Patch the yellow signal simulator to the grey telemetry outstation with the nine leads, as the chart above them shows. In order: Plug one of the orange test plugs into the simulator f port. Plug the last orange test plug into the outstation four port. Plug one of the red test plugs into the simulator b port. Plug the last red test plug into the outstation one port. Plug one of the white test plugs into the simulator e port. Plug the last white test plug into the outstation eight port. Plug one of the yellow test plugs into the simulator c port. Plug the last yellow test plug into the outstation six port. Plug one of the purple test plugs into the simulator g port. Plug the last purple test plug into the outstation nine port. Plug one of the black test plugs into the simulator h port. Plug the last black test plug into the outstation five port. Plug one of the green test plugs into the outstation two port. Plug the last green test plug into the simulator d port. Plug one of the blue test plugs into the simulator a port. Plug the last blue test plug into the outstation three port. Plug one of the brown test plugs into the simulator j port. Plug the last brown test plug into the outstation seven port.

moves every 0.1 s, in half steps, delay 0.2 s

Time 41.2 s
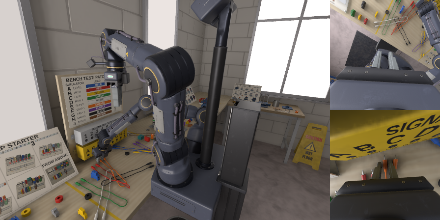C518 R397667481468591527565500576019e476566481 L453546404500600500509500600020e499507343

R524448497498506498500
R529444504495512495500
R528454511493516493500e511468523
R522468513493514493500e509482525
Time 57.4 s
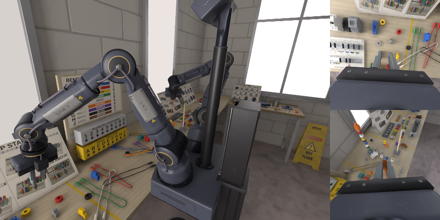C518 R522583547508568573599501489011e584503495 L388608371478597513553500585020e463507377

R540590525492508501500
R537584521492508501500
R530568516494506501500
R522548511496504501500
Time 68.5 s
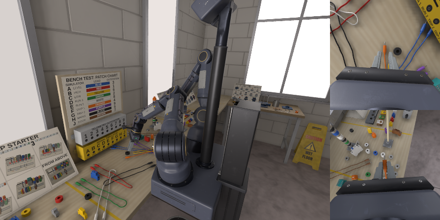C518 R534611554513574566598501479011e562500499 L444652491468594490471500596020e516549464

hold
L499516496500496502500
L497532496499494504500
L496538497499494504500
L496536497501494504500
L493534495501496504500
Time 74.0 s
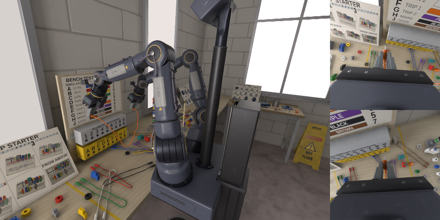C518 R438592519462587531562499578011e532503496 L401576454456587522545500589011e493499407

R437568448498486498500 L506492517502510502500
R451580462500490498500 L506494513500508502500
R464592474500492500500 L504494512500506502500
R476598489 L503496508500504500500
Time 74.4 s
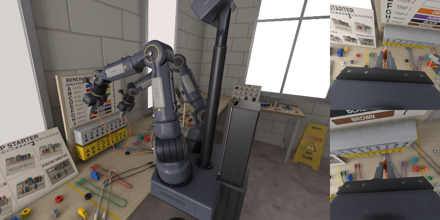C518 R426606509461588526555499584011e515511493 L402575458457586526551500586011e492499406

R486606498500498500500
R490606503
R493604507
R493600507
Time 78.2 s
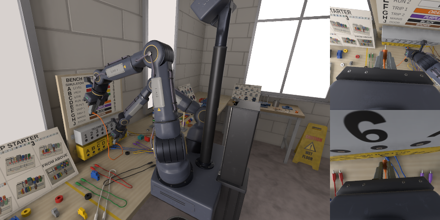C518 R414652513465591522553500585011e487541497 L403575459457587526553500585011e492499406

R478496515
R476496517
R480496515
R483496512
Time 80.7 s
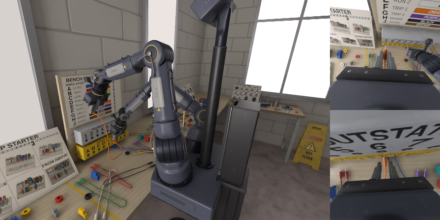C518 R416639512464591522553501585020e494531496 L403575459457587526553500585011e492499406

R523398493500500498500 L507506509
R534404502 L518518526497500496500
R556418515497502496500 L528532547497500494500
R576444528495500493500 L534544560497500492500
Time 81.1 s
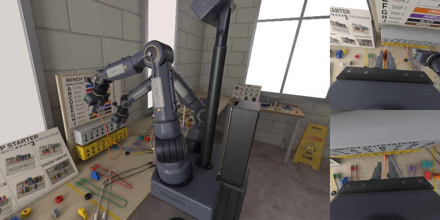C518 R421617511464591522553500585020e507518497 L404577461458587526553500585011e492499408

R588464539495500491500 L537550570495500493500
R594480542495500491500 L538552572495500493500
R596488544495500491500 L535558570495500493500
R596492544495500491500 L529564567497500492500
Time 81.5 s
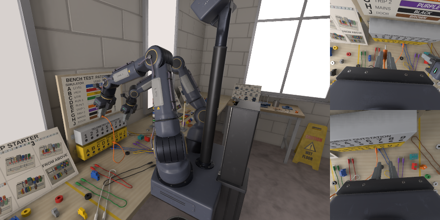C518 R439608519470593518553501585020e523510503 L411587476463590522553500585011e492504421

R586492539495500491500 L513572557497500494500
R573492531495500493500 L496580545499500496500
R555492523497500494500 L484586530e465550553
R541494517 L476584519e464548545
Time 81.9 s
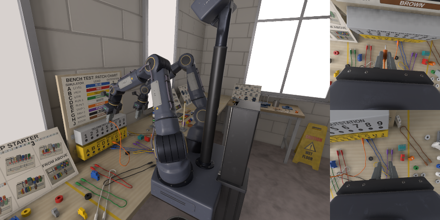C518 R459606528476596514553501585020e537506507 L414606490468593520552500585011e489513435

R523498507499500496500 L477574511e464542535
R510498501 L485566506500500500500e469538528
L490548503e478530519
L496534501e483520512
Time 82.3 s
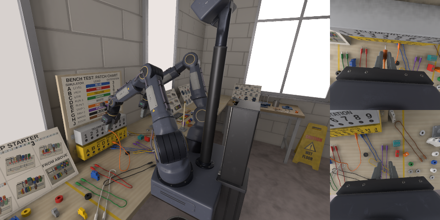C518 R464606530478597514552500585020e541505508 L410622493468593520552500585011e482523443

R500498498 L500518498e491512507
L501508496e495506505
Le496502501
hold
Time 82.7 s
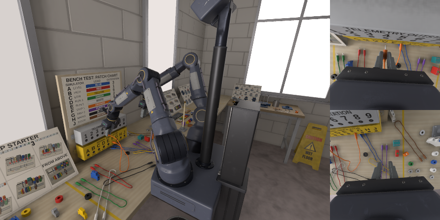C518 R463606530478597514552500585020e541506508 L409626493468593520553500585011e480525445

hold
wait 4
R499498496 L498498498
hold
L499498496
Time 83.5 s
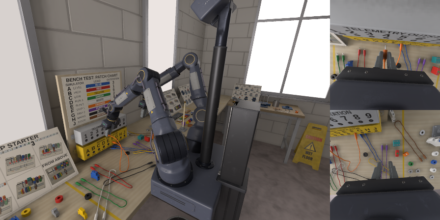C518 R463606530478597514553500585020e541506508 L409626493468593520553500585011e480525445

hold
hold
L500498500
L494498503
L488498504502500502500
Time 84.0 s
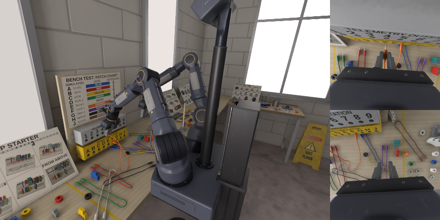C518 R463606530478597514553500585020e540506508 L409626493468593520553500585011e479525445

L487498506
L489498506
L490498503
L492498503
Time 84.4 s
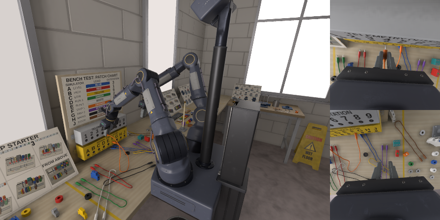C518 R463606530478597514553500585020e540506508 L406626495467592521553500585011e478527445

L492500503
L492500503
hold
hold
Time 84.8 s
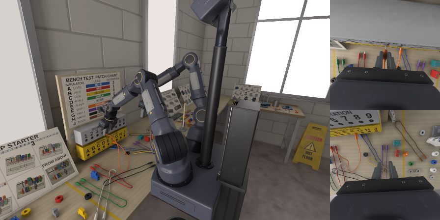C518 R463606530478597514553500585020e541506508 L404626496467592520553500585011e476528446

hold
L492496501
L487496506
L483496508
L483496508
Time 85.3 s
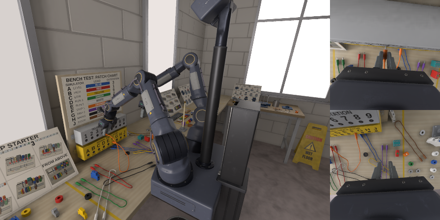C518 R463606530478596514553500585020e540506508 L403626496468592520553500585011e475529446

R500498498 L479496511
L475496511
L481496509
hold
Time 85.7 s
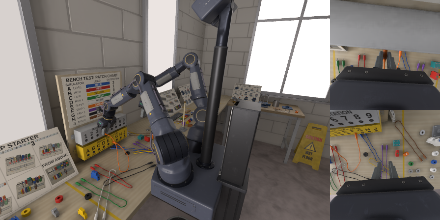C518 R463605530478596514553500585020e540506508 L402626497469593519553500585011e474531447

L492496501
L501496496
L503496496
hold
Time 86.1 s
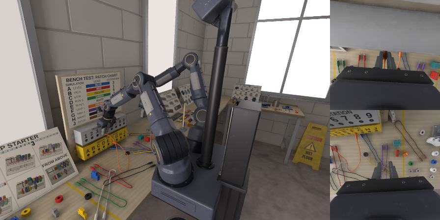C518 R463606530478597514553500585020e540506508 L402626497468593520553500585011e474530446

hold
L501496496500500502510
L501496496500500502509
hold
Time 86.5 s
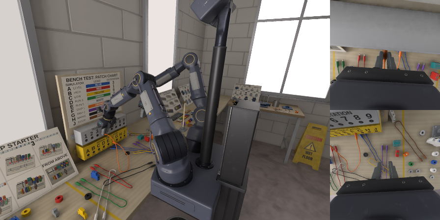C518 R463605530478597514553500585020e541505508 L402626497467592520553500585011e475529446

hold
hold
hold
hold
hold
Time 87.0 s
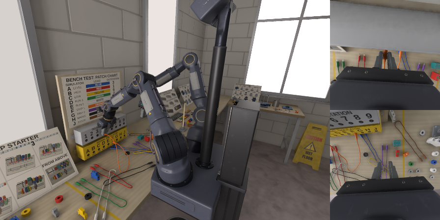C518 R463605530478596514553500585020e541505508 L402626497467592520553500585020e475529446

L505490495
L513472490
L525456479499500496500
L538446467495502491500e527460474
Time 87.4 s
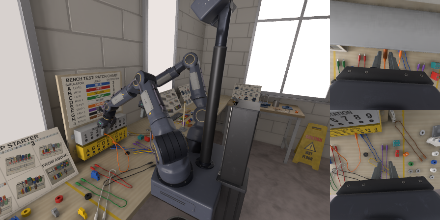C518 R463606530478597514553500585020e541506508 L403623496467592520553500585020e477527445

L547448456492502487500
L554458449490502485500
L552466447490504485500
L544474454490504485500
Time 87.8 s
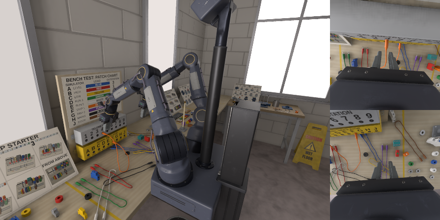C518 R463605530478597514553500585020e541506508 L413613488475595516554500584020e483517438

L534482465492502489500
L525486475493502491500
L516490484
hold
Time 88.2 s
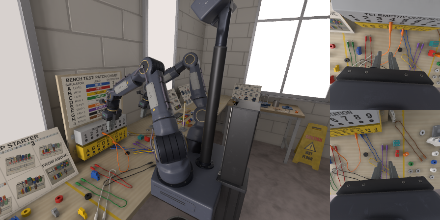C518 R463605530478597514553500585020e540506508 L420609480483598512555500583020e485512432

L503498496
hold
hold
B497502500
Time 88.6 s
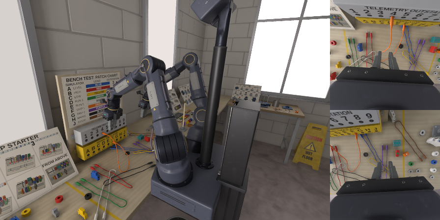C518 R463605530478597514553500585020e540506508 L421608479485598510556500583020e485512432

B486507500
B471513500
B460517499
B454520499
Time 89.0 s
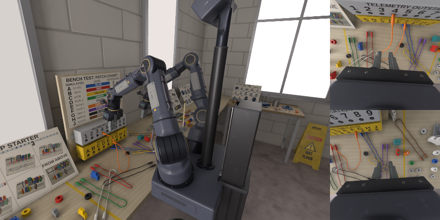C518 R468606522478597513553500585020e545505502 L426608472485598510556500583020e489512426

B455520500
B463517500
B475511499
B490504500
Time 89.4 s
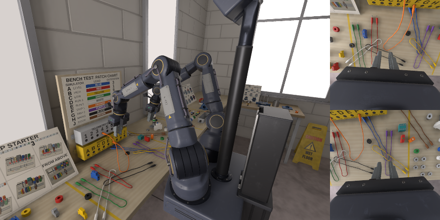C518 R480605505477596514553500585020e556506485 L438608454484598511556500583020e501512409

hold
hold
hold
hold
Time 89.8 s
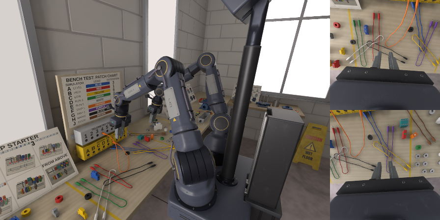C518 R480606505478597514553500585020e557506483 L438608455485598510556500583020e502512407

R485500478500494498500 L514512482500500498500
R460506459497490496500 L522530467497500494500
R440512439497484496500 L532546451495500493500
R428512427497480494500 L541556442493502491500
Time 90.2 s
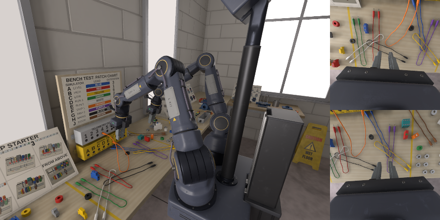C518 R475607499479597511548500588020e554507483 L441613450487599509556500583020e502511406

R425512421497478494500 L548562435493502491500
R423512421499478494500 L546562436495500491500
R425512423499480494500 L545564440495500491500
R425514423497480494500 L539568444493500491500
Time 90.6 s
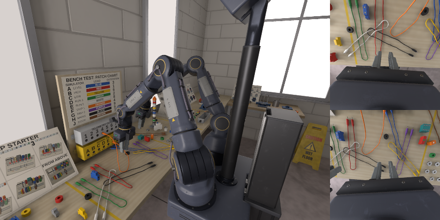C518 R457610482482598507533500594020e538512480 L451627436494600504557500582020e500511404

R426514425497478494500 L533576455495500493500
R426514425499478494500 L524578469497500494500
R428524427499480494500 L516570480
R433540432499482494500 L509560489498502498500
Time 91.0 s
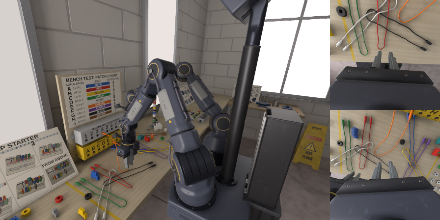C518 R441613466487599503517499598020e521521475 L457643428499600501557500582020e493516407

R453566452499486496500 L504544497
R474590471500492500500 L502530500500500500500
R490600487 L502514500
R499602496
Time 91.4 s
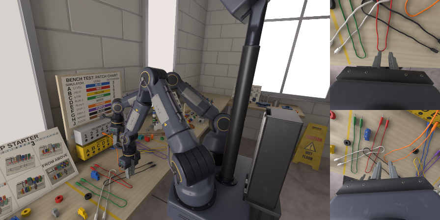C518 R431630457490599501509499600020e507535468 L458653427500600500557500582020e487522412

R502588502500500500500
R502574502
R502552500
R502536500
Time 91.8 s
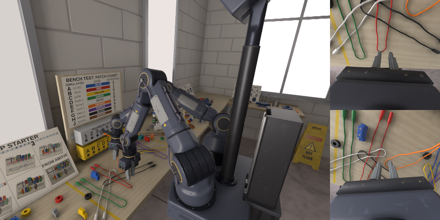C518 R431647457490599501508499600020e501545468 L458653427500600500557500582020e487523412

R502516500
R502504500
hold
hold
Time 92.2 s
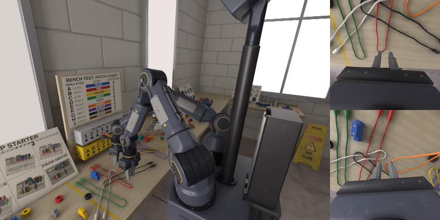C518 R431652457490599501509499600020e500548467 L458653427500600500557500582020e487523412

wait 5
R502498502 L502500500
L504500501
Le505504505
hold
hold
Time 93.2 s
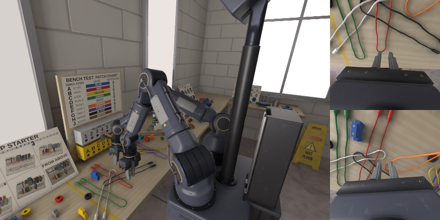C518 R431652457490599501509499600020e500548468 L458653427500600500557500582020e487523412

R496514501498500500492 L494514503500500500492
R488530502 L487530508
R486538504 L485536510
R488536502 L489534509
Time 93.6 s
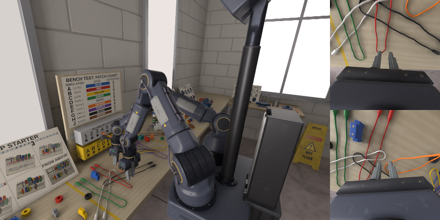C518 R429657457490599500509500600019e499552468 L456657429500600500557500582020e485526414

R492532501500498502500 L495532507
R494528501 L497530504
R498524500 L498526502
R498522500 L500522500
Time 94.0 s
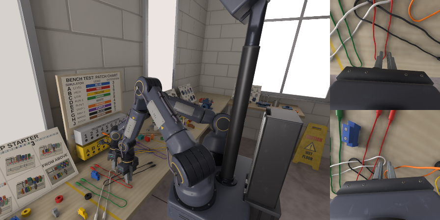C518 R427663458489599500508501600012e496559467 L455664430500600500557500582012e481532417

R498518500 L502518500
R500514500 L502514500
R502508500
hold
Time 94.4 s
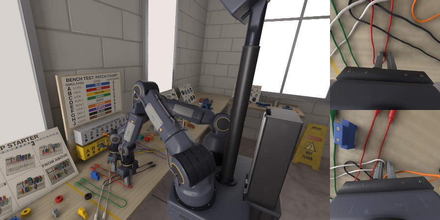C518 R427668458489599500508500600012e495563467 L454668430500600500557500582012e479536418

hold
R502502500500500500488 L502502500500500500488
hold
hold
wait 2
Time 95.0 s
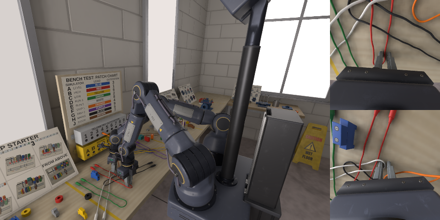C518 R427668458489599500508500600012e495563467 L454668430500600500557500582003e479536418

hold
hold
hold
R501498496494500501500 L502496500
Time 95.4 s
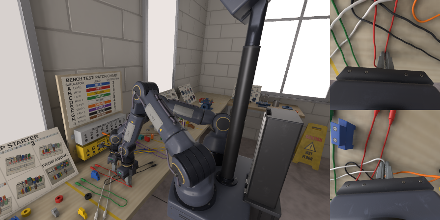C518 R427668458489599501508500600003e495563467 L454668430500600500557500582002e479536418

R502494498482500500500 L502486500
R503492504476500501500 L502482500
R503488508478500503500
R504490503484500502500
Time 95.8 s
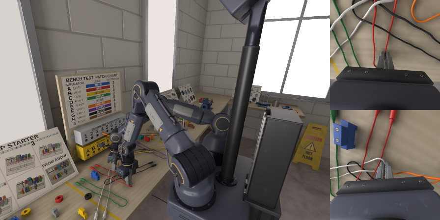C518 R427667459489599488508513599003e497564473 L454666430500600500557500582002e480534417

hold
hold
hold
L502494498
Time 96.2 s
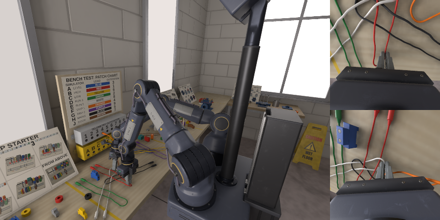C518 R427666459488598483508518598003e498564477 L454666430500600500557500582002e480534417

L501474494
L501452490
L500432486500498500500
L498424484
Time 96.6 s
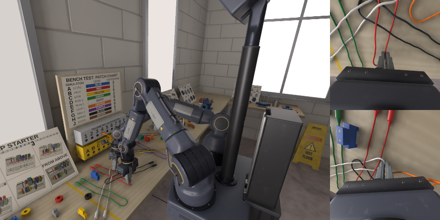C518 R427666459488598483508518598003e498564477 L454661429500600500557500582002e482530415

L494422483e535450471
Re503508510 L492422483500498500500
L491420481500496500500
L489422479
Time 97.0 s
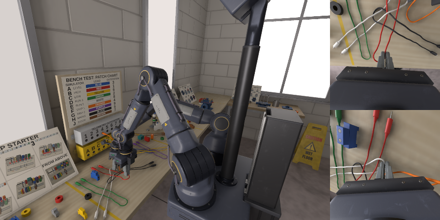C518 R427666459488598483508518598003e499565478 L453643426500600501556499583002e490517407

L487420479498498500500
L487420481498496500500
L488422483
L486424482500498500500
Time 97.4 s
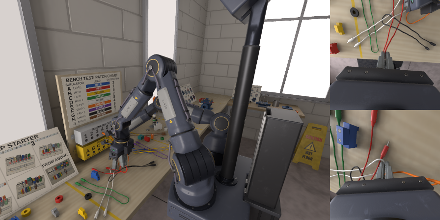C518 R427666459488598483508518598003e499565478 L450626421500600500554500584002e496508398

L485424480500496500500
L482422482500496500500
L480422482498496500500e516486470
L480424484498496500500e515488474
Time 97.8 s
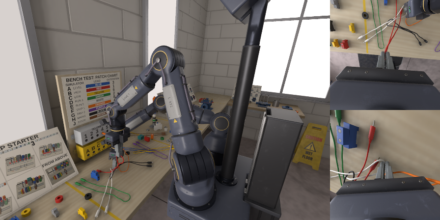C518 R427666459488598483508518598003e499565478 L446607417500600500552500586002e501502387

L480422484500496500500e509490475
L478426483
L476424485500496500500
L476424485
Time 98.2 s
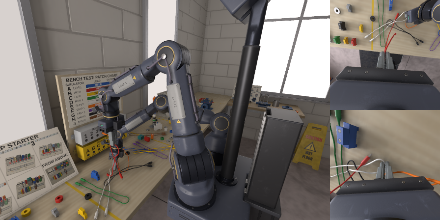C518 R427666459488598483508517598003e499565478 L440590414500600500549500587002e504500381

L478424485500496500500
L478424483500496500500
L475428481500496500500
L471426480500496502500
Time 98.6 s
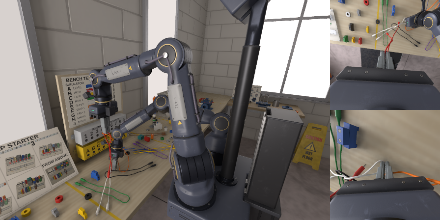C518 R427666459488598483508518598003e499565478 L435576411500600500547500588002e504499376

L467430476501496504500
L462434471503494506500e488504502
L456438469503494508500
L453442468503496510500
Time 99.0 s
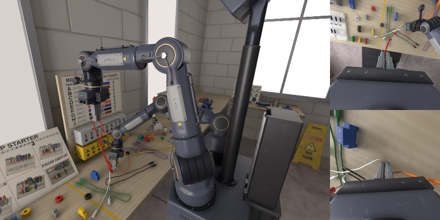C518 R427666459488598484508517598003e499565478 L427561405498600502543500590002e502499374

L453446466504494512500
L453448466506494511500
L455452467505494509500
L458458471503496510500
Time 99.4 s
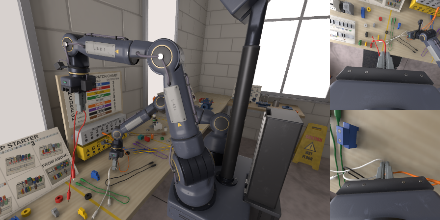C518 R427666459488598484508517598003e499565478 L415547397489599505539499592002e497500373

L469466476501496508500
L482476484501498506500
L493486493
L500494498
